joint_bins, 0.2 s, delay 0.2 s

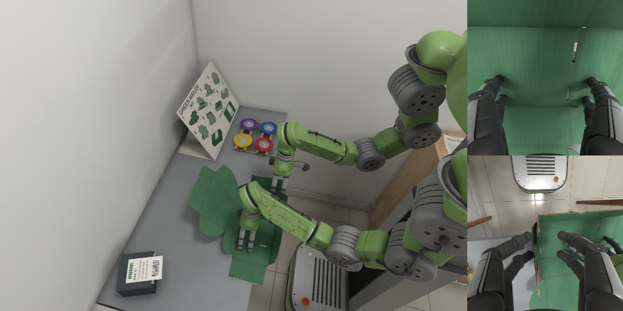R joints -14 -28 56 89 72 -151 -9, 391 -82 120, 1 15 -99, 1 99 15, 40, tips 19 -28 147, 18 28 147, -18 28 147, -18 -28 147. L joints -17 -5 34 72 43 -124 -30, 468 78 14, 1 0 -100, 1 100 0, 126, tips 18 75 146, 18 -74 146, -18 -74 147, -18 74 147. Torso joints 758. Base. Camera 401 540 1016, 17 -62 -77, -97 -25 -1

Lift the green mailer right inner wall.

170 127 116 131 148 135 89 79 128 128 128 128 128 128 128 128 128 128 129 127 128 128 128 128 128 128 128 237 128 128 128 128 128 128 128 128 128 128 128 128 128 128 128 128
